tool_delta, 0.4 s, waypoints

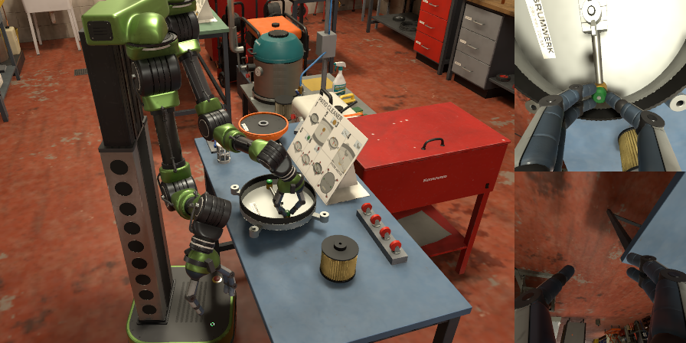R -125 928 818, 22 96 -20, 74 -3 67, 75, tips 0 -46 145, 12 45 147, -12 46 146. L 89 999 1269, -6 100 -1, 99 7 12, 11, tips 0 15 144, 12 -14 146, -12 -12 146. Base. Camera 1099, -1 55 84, 100 2 0

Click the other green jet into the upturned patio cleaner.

R499500500500500500501t500500500i500500500m500500500 L500501508500500500489t500486495i500514495m500511495 B500500500
